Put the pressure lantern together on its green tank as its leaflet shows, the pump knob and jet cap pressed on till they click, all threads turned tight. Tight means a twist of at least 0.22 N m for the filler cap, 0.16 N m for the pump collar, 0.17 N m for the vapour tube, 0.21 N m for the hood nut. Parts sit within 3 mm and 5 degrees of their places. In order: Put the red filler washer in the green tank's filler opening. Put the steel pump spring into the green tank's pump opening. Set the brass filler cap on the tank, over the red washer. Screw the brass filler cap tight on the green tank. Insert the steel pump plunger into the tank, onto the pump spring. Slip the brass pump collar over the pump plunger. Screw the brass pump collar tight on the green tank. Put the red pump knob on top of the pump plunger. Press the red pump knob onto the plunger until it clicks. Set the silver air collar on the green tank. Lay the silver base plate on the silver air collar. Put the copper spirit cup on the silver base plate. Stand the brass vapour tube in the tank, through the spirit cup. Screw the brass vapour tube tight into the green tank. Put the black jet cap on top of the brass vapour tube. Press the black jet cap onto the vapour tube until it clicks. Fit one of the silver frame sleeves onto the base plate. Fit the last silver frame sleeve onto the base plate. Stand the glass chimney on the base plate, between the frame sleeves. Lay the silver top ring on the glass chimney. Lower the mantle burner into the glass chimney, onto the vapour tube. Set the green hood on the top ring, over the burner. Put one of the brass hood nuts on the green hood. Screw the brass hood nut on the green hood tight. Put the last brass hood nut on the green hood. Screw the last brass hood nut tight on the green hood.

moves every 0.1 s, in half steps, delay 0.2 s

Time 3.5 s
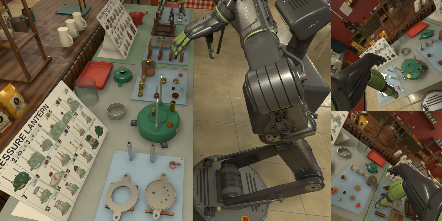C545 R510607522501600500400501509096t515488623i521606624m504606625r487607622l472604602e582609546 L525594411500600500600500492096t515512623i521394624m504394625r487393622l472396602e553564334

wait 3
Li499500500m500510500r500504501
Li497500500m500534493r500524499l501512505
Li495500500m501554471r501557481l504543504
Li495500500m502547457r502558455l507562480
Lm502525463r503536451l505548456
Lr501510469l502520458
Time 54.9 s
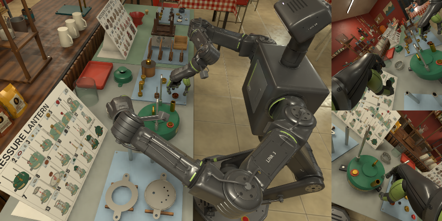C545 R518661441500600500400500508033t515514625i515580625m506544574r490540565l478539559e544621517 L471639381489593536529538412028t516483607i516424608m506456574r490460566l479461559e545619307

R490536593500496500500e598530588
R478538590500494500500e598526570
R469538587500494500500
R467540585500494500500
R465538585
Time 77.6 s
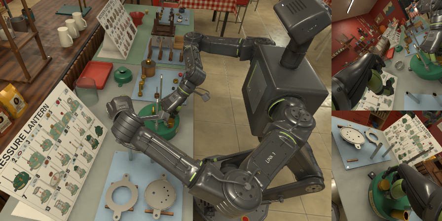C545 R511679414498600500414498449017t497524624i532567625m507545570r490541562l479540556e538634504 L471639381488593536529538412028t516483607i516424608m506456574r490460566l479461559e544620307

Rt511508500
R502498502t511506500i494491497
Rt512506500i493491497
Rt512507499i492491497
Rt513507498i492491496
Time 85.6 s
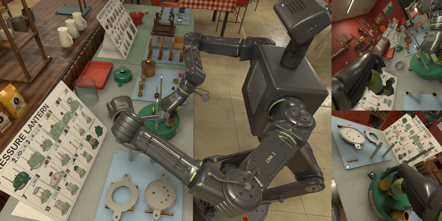C545 R511679414498600500414498449007t497531624i533561625m507545570r490541562l479540556e538634504 L471639381488593536529538412028t516483607i516424608m506456574r490460566l479461559e544620307

Rt512506499i493492497
Rt512507498i492492496
Rt513508497i492492496
Rt513509497i491492496
Rt513510497i492491496
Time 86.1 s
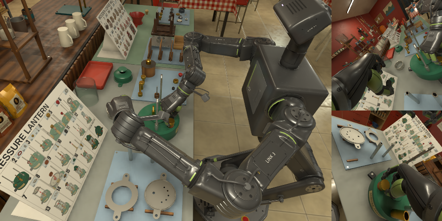C545 R511679414498600500414498449011t501529624i529564625m507545570r490541562l479540556e538634504 L471639381488593536529538412028t516483607i516424608m506456574r490460566l479461559e544620307

Rt512511497i493489497
Rt510512497
Rt504499500i497501500
Rt502496500i499504500
Rt501495500i500505500
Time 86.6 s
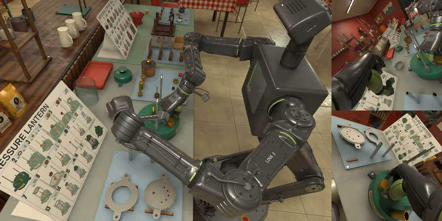C545 R511679414498600500414498449018t513524624i516568625m507545570r490541562l479540556e538634504 L471639381488593536529538412028t516483607i516424608m506456574r490460566l479461559e545620307

Rt495497500i504503500
Rt488501500i512499500
Rt483507500i517494500
Rt484509500i514491500
Rt493510500i506491500
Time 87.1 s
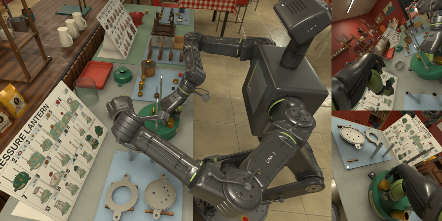C545 R511679414498600500414498449025t509519624i521573625m507545570r490541562l479540556e538634504 L471639381488593536529538412028t516483607i516424608m506456574r490460566l479461559e545620307

Rt503511499i498489498
Rt510513499i493488497
Rt511508500i493490497
R502498502t511507500
Rt511506499i493492497
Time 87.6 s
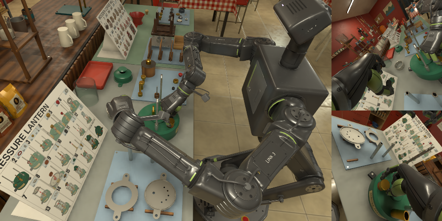C545 R511679414498600500414498449006t497532624i533561625m507545570r490541562l479540556e538634504 L471639381488593536529538412028t516483607i516424608m506456574r490460566l479461559e544620307

Rt511507499i492492497
Rt512507498i491492496
Rt513508497i492491496
Rt513510497i492491496
Rt512511497i493490497
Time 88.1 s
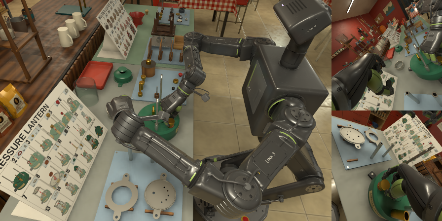C545 R511679414498600500414498449012t502528624i527565625m507545570r490541562l479540556e538634504 L471639381488593536529538412028t516483607i516424608m506456574r490460566l479461559e544620307

Rt511512497i495489497
Rt505499500i496501500
Rt503497500i498503500
Rt501495500i499505500
Rt498496500i502503500
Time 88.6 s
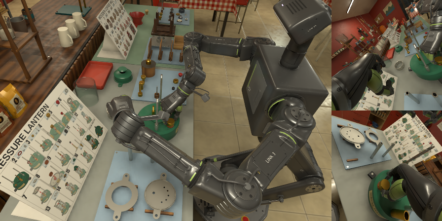C545 R511679414498600500414498449018t514524624i516569625m507545570r490541562l479540556e538634504 L471639381488593536529538412028t516483607i516424608m506456574r490460566l479461559e545620307

Rt491499500i509500500
Rt484505500i515495500
Rt483509500i516492500
Rt489510500i509492500
Rt499510500i501491499
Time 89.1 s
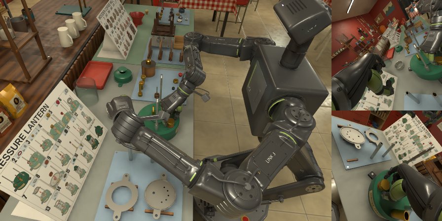C545 R511679414498600500414498449024t509519624i522572625m507545570r490541562l479540556e538634504 L471639381488593536529538412028t516483607i516424608m506456574r490460566l479461559e544620307

Rt508512499i495488497
Rt510512499i493487497
Rt511507499i494490497
Rt511506500i493491497
Rt512506499i492492496
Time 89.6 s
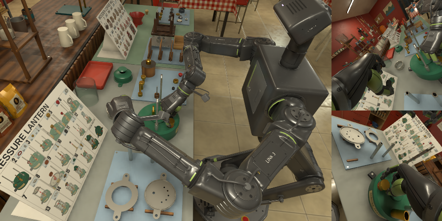C545 R511679414498600500414498449006t497532624i533562625m507545570r490541562l479540556e538634504 L471639381488593536529538412028t516483607i516424608m506456574r490460566l479461559e544620307

Rt513507499i492492497
Rt514508498i492492496
Rt514509497i492491496
Rt514510497i492490496
Rt512511497i493488497
